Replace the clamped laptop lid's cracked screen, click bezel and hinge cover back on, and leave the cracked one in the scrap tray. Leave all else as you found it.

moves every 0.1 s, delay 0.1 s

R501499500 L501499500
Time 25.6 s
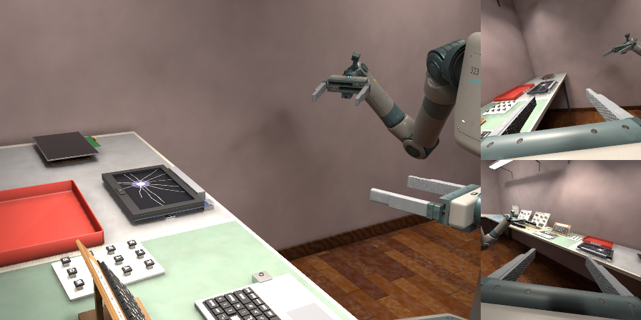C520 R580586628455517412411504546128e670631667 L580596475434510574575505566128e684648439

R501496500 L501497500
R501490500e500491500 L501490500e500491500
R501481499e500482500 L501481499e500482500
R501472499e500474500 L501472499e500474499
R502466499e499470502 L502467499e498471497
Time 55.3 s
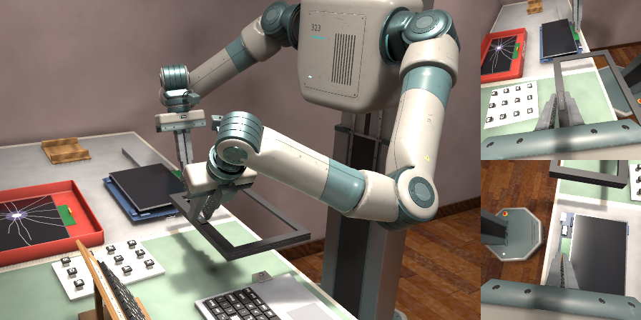C520 R470627561514596475412501453003e456592657 L483615475472580553588500547022e580593454

hold
R500502500499500501500
R499505501
R499507501
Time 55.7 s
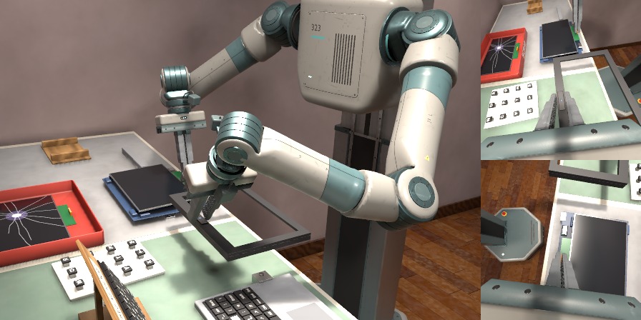C520 R470628561514596474412500453003e456592657 L483615475472580553588500547022e580593454

R500507501
R500507500
R500506500
hold
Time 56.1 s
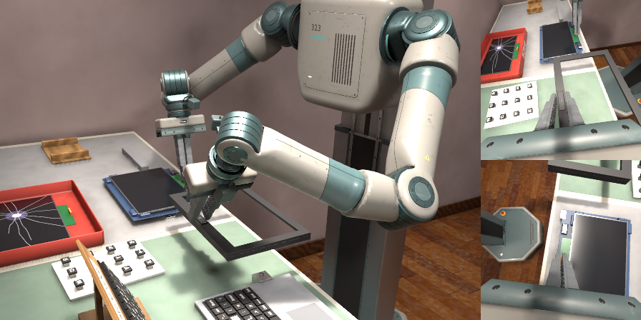C520 R470631561514596474412500453003e458593659 L483615475472580553588500547022e580593454

R500502500500500500512
hold
hold
hold
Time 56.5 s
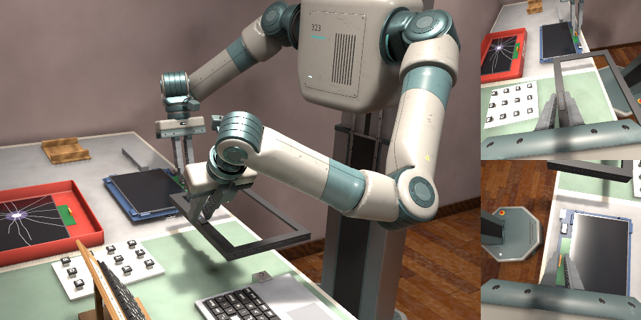C520 R469632561514596474412500453015e458593659 L483615475472580553588500547022e580593454

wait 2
R501488500 L493499510
R500477501499500500495 L484500521
R497463504496500498500 L473501535e471504518
R493458508491500495493 L465501545e463505523
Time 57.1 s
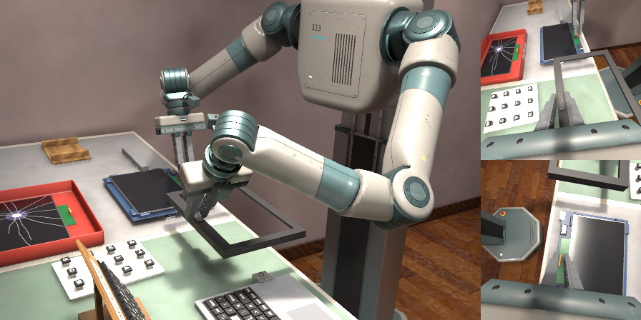C520 R469628561514595473412499453010e457593659 L480615479472580553588500547022e578593455

R490459513487500492500 L459500552e458504527
R488466515484500491495 L456500555e456501529
R489474515485500492500 L455500556e456499531
R490480511487500493500 L456501556e456497533
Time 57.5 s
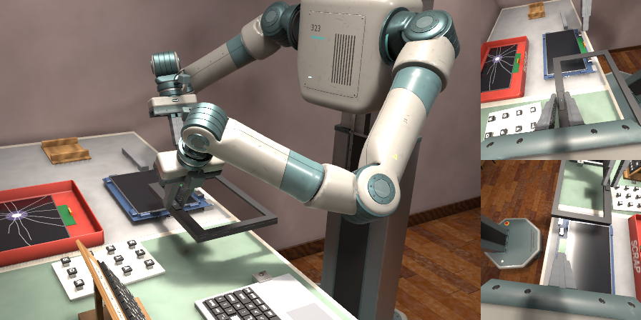C520 R466615565521589460412500453000e456585669 L466616495472580553588500547022e565595463

R494487507 L456501556e457495534
R498493503495500498500 L456501555e457493536
L455501556e457491537
L456501556e457489539
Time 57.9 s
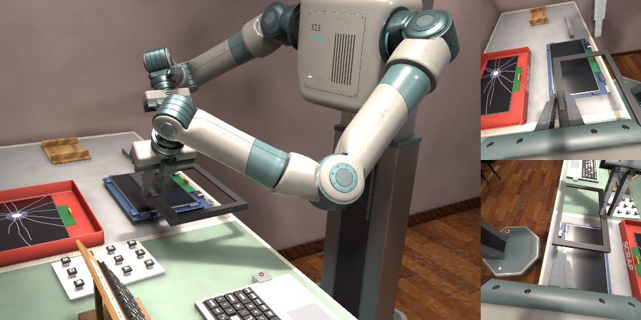C520 R463612567526584452412500453000e459580679 L451617513472580553588500547022e551594474

L456501556e458486540
L456501555e459483542
L458505553e462483542
L462509548e466484541
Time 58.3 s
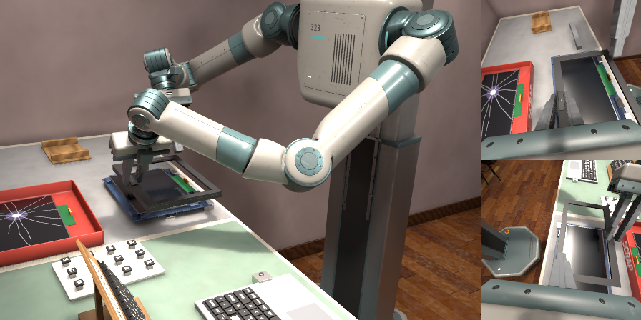C520 R463611567526584452412500453000e459580680 L436618532472580553588499547022e538590487

L474517535
L486522520
L495518507
hold
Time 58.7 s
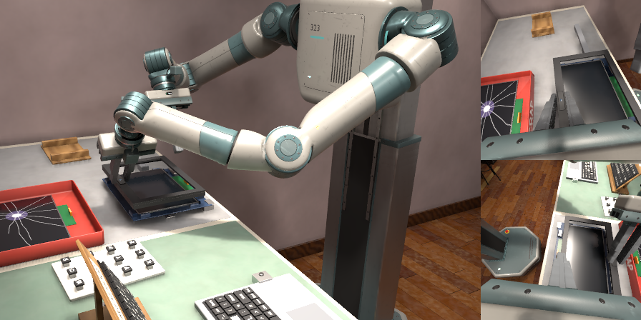C520 R463612567526584452412500453000e459580679 L427624543472580553588500547022e530586498

hold
R501499500
hold
hold
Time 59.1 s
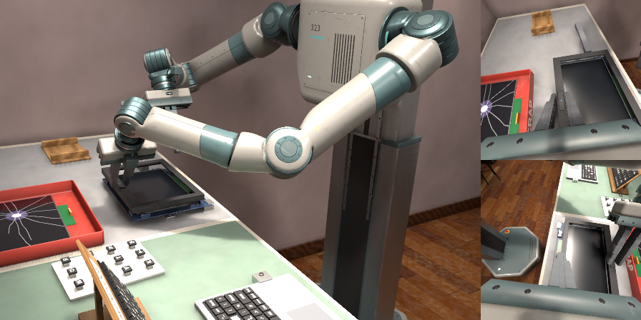C520 R463612567526584452412500453000e459580679 L427625543471580553588500547022e530587499

R503508494 L502502500
R504518488 L502504500
R505530480 L502507500
R505537476 L501507500
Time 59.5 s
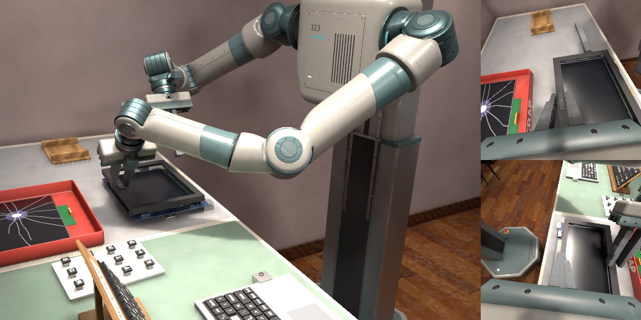C520 R464615565526584452412500453000e460582678 L427626543472580553588500547022e530587499

R505536479 L501507500
R504531486 L501506500
R503523493 L502506500
R502516497 L502505500
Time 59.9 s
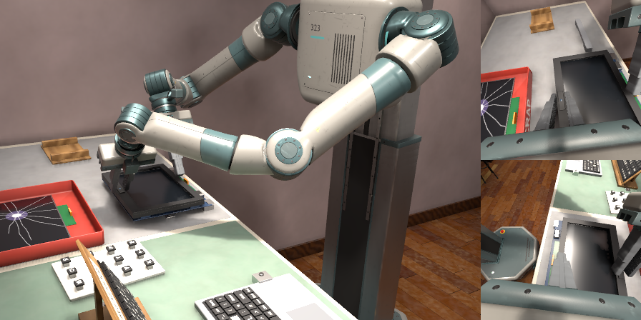C520 R465627559526584452412500453000e462591672 L427629543472580553588500547022e530588499

R502510499 L502505500
R501507500 L502507500
R501508500
R501506500
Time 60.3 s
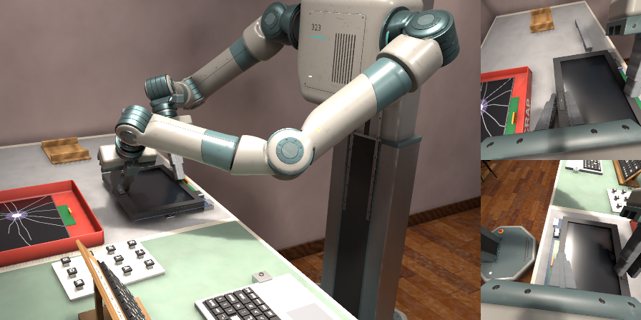C520 R465629558526583451412499453000e464592672 L427630543471579553588500547022e530588499

R501502500 L502502500
R501497500 L502499500
R501488500 L502498500
R501479500501500500500 L502497500
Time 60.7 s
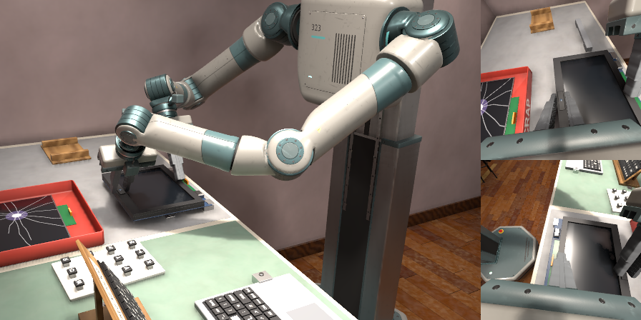C520 R465629558526584452412500453000e463592672 L427630543471579553588500547022e530588499

R502479500
R502486500
R502494500
hold
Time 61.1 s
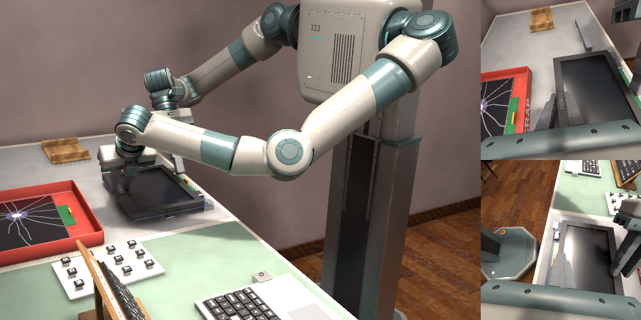C520 R465624558526584452412500453000e461590671 L427630543471580553588500547022e530588499

hold
L502497500500500500516
hold
hold
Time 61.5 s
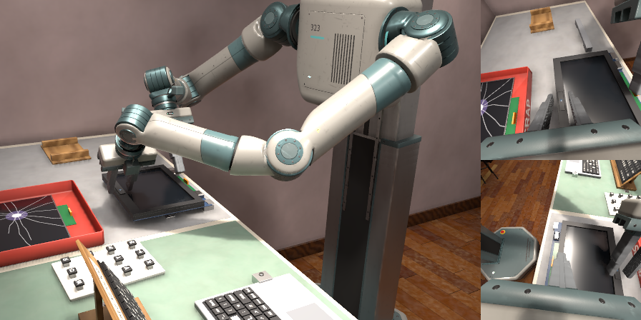C520 R465623558526584452412500453000e461590671 L427629543471580553588500547038e530588499

hold
R500499501500500500510 L501497500
R495499508500500500507 L502487500
R488498519500500500510 L505476500500500500494
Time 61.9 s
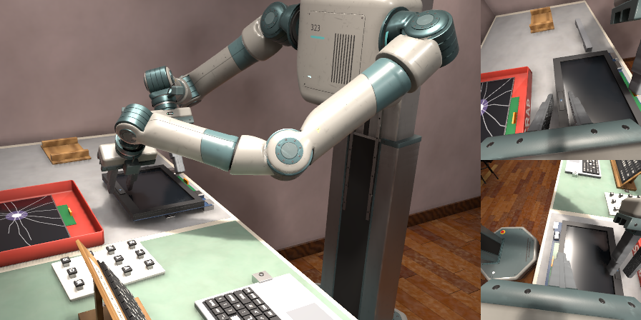C520 R465623558526584452412500453009e461590671 L427629543471580553588500547038e530588499

R479497532e505481530 L517468497499500500500
R472497542500500500511 L533466495499500499489e514508483
R468497549 L550473491498501499500e526519477
R465497553500500500506 L562483489498501498491e534526475
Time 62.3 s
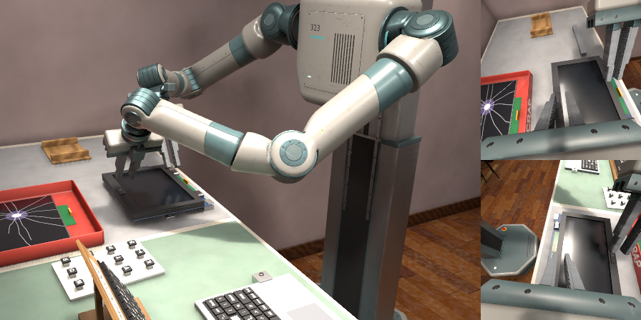C520 R458623569526584452412500453017e462584679 L433619542472580552588500547023e532588495

R464496554 L568491488498500498500
R464496554500500501507 L570494488498500498494
R464496555 L570495488498500498500
R463496555501499501506 L567495489498501498495
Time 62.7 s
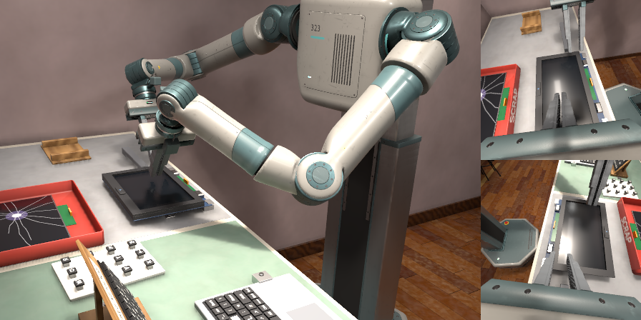C520 R446622586526583452412500453030e465571694 L454616538472582550588501548005e545597487

R463496555 L559496490498501498500
R463496555501500500507e506471517 L547497492
R464497555 L530498495e517502487
R464498554500500500505
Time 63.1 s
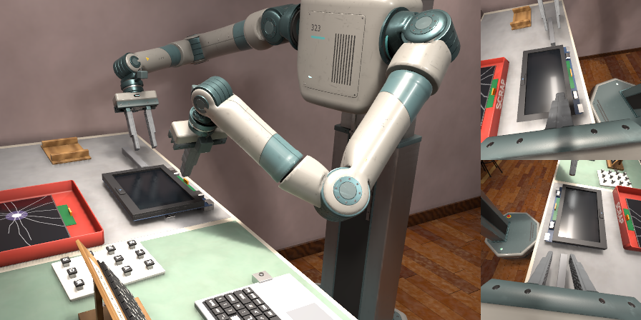C520 R433621604526584452412500452043e468558703 L472614535473584548588501547000e557603479

R467504551
R471512544
R481520531
R490523518
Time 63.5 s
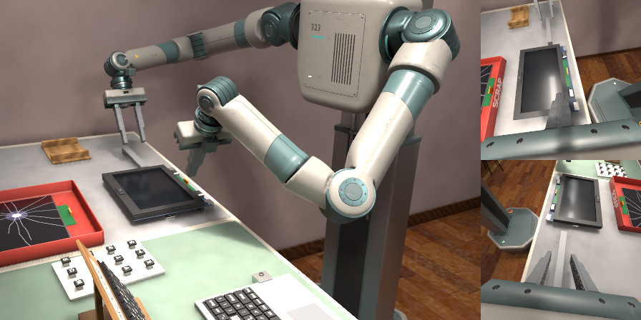C520 R422623620527583451412500452048e470555706 L474614535474584548588500547000e559603477

R497517507
R500509502
hold
hold
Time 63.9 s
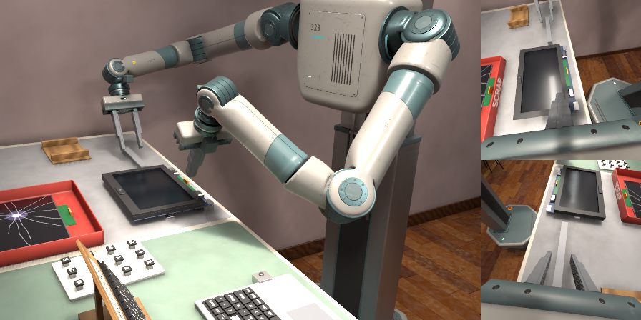C520 R420629623527583452412500452048e470557705 L474615535474584548588500547000e559602477

hold
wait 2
R502504500500500500490
R502510500
R502511500
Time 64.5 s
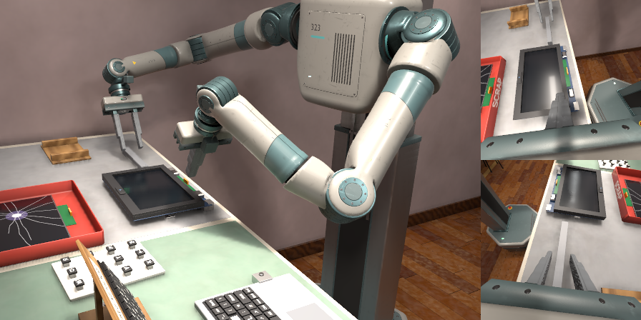C520 R420629623526584452412500452037e470558705 L474615535474584548588500547000e559602477

R501507500
hold
hold
hold
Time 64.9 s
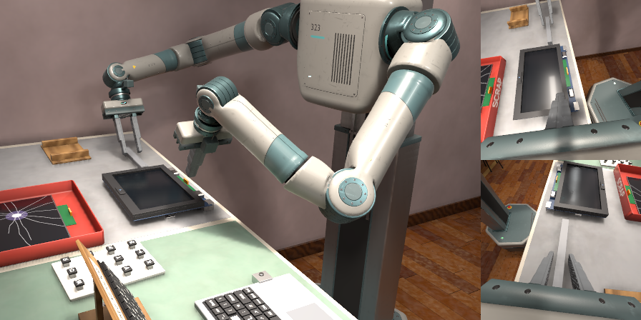C520 R420632623527584452412500452038e470560704 L474615535474584548588500547000e559602477

R502499500500500501462
hold
hold
hold
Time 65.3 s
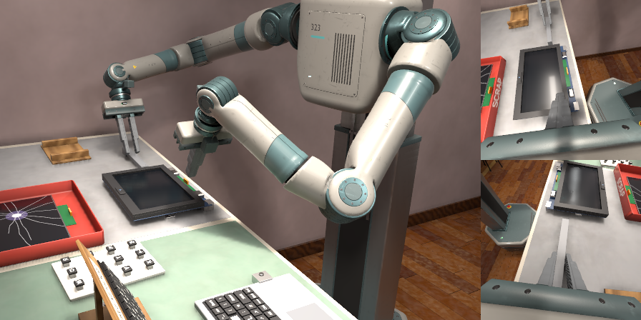C520 R420633623526584452412500452022e471560704 L474615535474584548588500547000e559602477

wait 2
R501488500
R502475499
R507460494
R514454486
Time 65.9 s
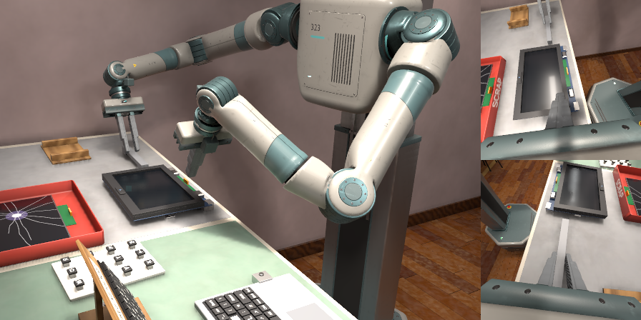C520 R420630623526584452412500452021e470558705 L474615535474584548588500547000e559603477

R525463472
R536478460500500499500
R542490452
R545495448
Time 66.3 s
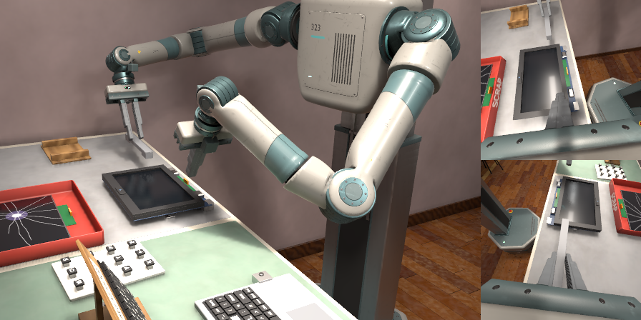C520 R426618616526584453412500452021e470551707 L474614535474584548588500547000e559603477

R546497447
R546498447
R546498447
R546498446
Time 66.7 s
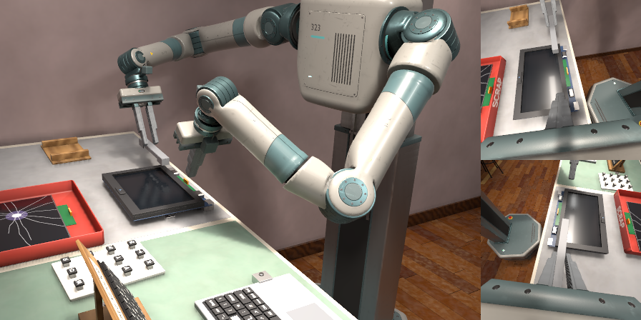C520 R440618599526584453412501452021e467553703 L474615535474584548588500547000e559602477

R546498446
R545499446
R544500448e491553458
R541503452e493550456
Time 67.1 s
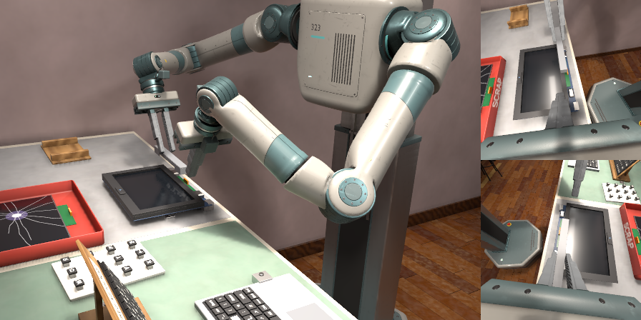C520 R455618582526584453412500452021e464567694 L474615535474584548588500547000e559602477

R531509464
R519515478
R510514490
hold
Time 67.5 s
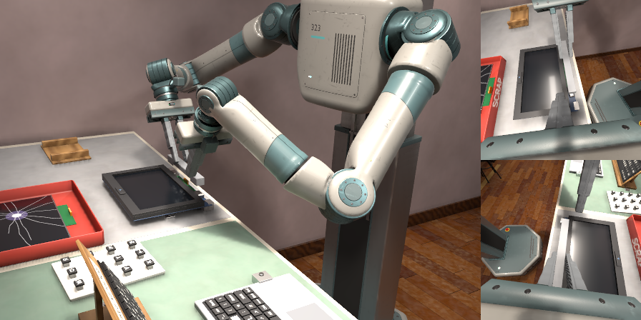C520 R466620569526584452412500452021e462581683 L474615535474584548588500547000e559602477

hold
hold
hold
R500503499 L500502509
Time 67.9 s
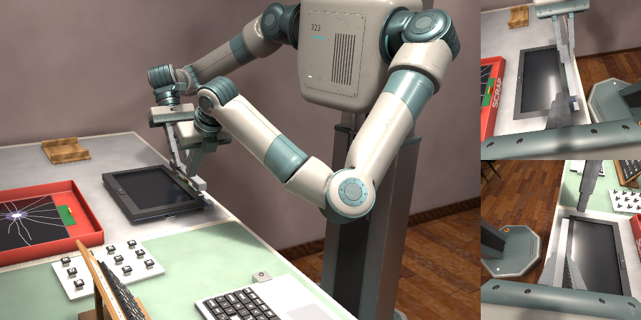C520 R467623568526584452412500452021e463583682 L474615535474584548588500547000e559603477

R500508499 L499506520
R499511499 L497511535
R499510500 L496514545
R500509500 L495517550
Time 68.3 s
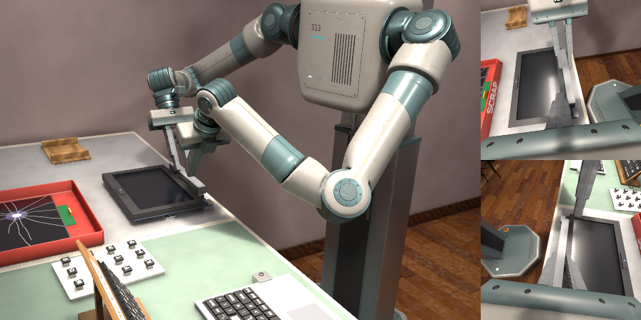C520 R466625567526584452412500452021e464584682 L473617542474584548588500547000e558604480

R501508500 L495518549e489512533
L497521537
L499521523
R501502499 L500519510
